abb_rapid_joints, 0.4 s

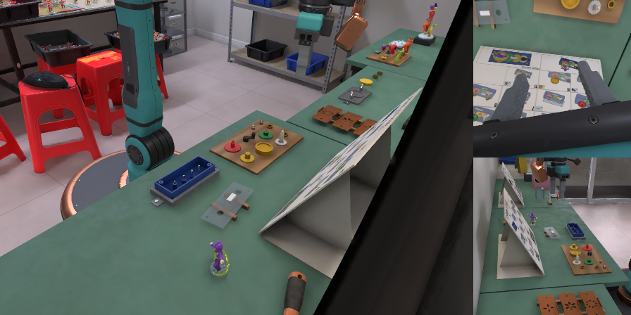R joints 16 -6 93 0 92 -17, 575 -143 299, 0 0 -100, -3 100 0, 64. Camera 668 -917 570, -24 79 -57, 94 33 6
MoveAbsJ [15.6,-5.7,93.3,-0.1,92.4,-17.3], vmax, fine, tool0;
g_MoveTo 63.7;

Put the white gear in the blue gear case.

MoveAbsJ [10.0,-8.7,101.7,-0.2,87.0,-40.6], vmax, fine, tool0;
g_MoveTo 25.7;
